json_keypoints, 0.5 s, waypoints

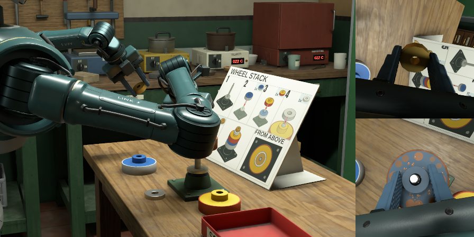R 507 -5 161, 47 37 -80, 62 -78 0, 40. L 478 345 217, 59 17 -79, 80 -8 59, 40. Base. Camera -119 -1277 513, 40 89 -22, 91 -41 0
{"right": {"points": [449.8, -50.0, 256.5, 488.0, 18.2, 160.7, 525.1, -28.4, 160.8]}, "left": {"points": [406.7, 325.5, 311.7, 502.2, 343.1, 235.1, 453.9, 347.8, 199.5]}, "base": [0.0, 0.0, 0.000]}

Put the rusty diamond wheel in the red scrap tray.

{"right": {"points": [443.0, -79.7, 326.4, 488.2, -17.8, 230.7, 516.6, -58.4, 230.7]}, "left": {"points": [406.3, 325.3, 312.3, 485.9, 344.5, 224.0, 469.5, 346.1, 211.9]}, "base": [-0.2, 0.0, 0.000]}
